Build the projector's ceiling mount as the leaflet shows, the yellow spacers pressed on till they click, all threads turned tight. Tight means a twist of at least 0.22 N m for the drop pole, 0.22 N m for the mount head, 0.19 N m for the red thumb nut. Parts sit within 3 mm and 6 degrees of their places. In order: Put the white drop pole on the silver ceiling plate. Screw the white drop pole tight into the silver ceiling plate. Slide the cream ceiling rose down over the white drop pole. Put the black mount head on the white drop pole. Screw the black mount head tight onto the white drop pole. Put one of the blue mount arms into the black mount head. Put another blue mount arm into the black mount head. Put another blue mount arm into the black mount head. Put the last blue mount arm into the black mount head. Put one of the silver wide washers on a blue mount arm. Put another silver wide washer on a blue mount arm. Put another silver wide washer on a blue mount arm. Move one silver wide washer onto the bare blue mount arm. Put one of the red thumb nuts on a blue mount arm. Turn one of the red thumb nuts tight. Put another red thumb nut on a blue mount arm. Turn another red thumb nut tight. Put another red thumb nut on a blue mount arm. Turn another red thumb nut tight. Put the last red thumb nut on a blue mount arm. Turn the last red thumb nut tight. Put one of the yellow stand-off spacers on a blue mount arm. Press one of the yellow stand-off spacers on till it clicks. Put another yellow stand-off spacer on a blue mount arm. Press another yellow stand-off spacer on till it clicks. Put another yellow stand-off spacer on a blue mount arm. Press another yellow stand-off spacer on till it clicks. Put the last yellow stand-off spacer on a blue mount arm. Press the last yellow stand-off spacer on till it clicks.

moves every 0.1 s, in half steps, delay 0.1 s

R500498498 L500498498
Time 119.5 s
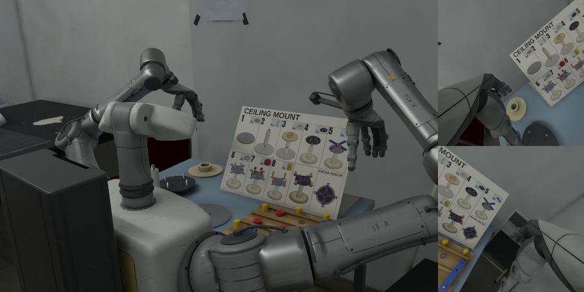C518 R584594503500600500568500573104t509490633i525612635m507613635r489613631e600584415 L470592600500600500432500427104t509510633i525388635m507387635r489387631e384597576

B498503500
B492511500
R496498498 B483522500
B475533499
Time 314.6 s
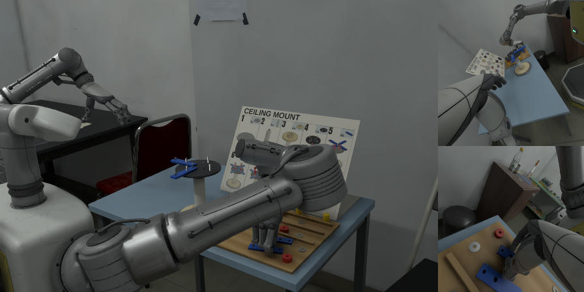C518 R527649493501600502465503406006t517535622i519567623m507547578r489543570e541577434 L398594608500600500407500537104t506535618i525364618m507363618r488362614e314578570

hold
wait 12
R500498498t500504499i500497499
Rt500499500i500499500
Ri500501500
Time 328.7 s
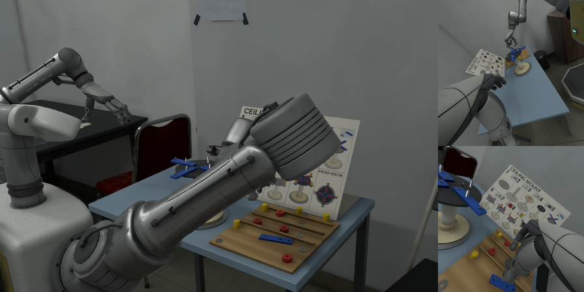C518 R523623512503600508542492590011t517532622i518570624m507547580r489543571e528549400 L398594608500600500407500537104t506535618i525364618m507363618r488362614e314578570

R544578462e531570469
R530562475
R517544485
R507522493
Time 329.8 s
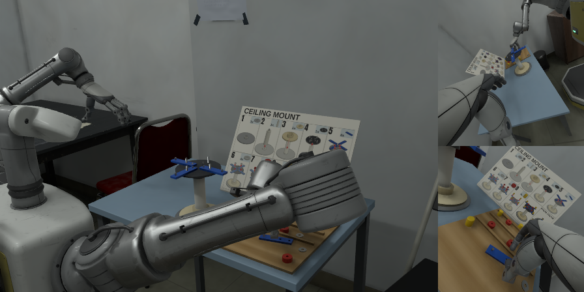C518 R533643504503600508539492592011t517532622i518570624m507547580r489543571e535565393 L398594608500600500407500537104t506535618i525364618m507363618r488362614e315578570

R502526500494500503500
R502530500
R502522498t500502500i500498500
R500512496t501505500i501494500
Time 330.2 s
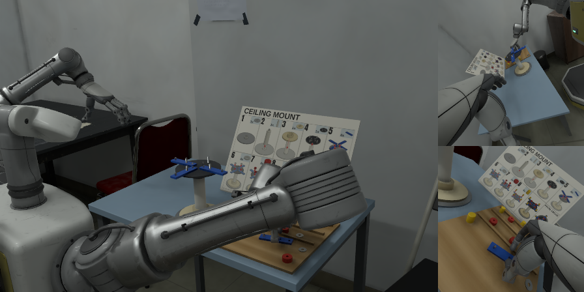C518 R534647504502600505539495592011t517532622i518570624m507547580r489543571e536566395 L398594608500600500407500537104t506535618i525364618m507363618r488362614e315578570

hold
R498500498t501505500i500499499
Rt500503499i500496498
Rt501505498i501493497m500500498r500500498
Rm500500497r500500497
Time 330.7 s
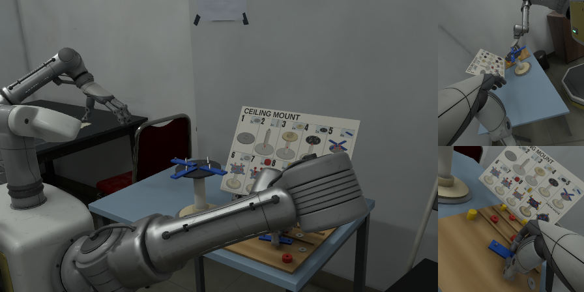C518 R534649504502600505539495592006t517535623i518567624m507547580r489543571e536567395 L398594608500600500407500537104t506535618i525364618m507363618r488362614e315578570

Rm500500497
Rm500500498r500501498
Rm500500498r500501498
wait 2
R498482500
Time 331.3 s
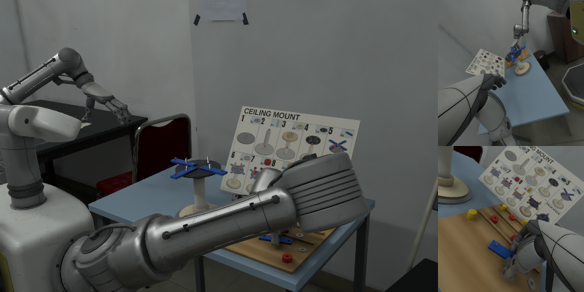C518 R534649504502600505539495592006t517535623i519566624m507547575r489544567e536567395 L398594608500600500407500537104t506535618i525364618m507363618r488362614e315578570

R494462503498506500500
R484440517498518500500t501507498m500500499r500500499e485456529
R471424532496534502500
R462412547494552503500t501508497i501492497m500500498r500500499
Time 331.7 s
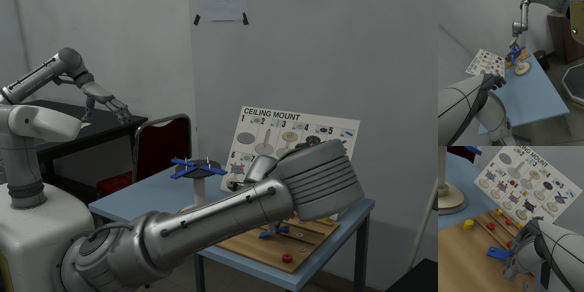C518 R532640506502600504547496588006t517535623i519566624m507547575r489544566e535562397 L398594608500600500407500537104t506535618i525364618m507363618r488362614e315578570

R455406554492568505500t501509497i501491496r500501499
R451404560491580507500t500506499i501494498m500500498r500501498e433400627
R449406560493584509500t499496502i499503502m500500507r500499506e416402629
R462438539495558506500t499499502i499501503
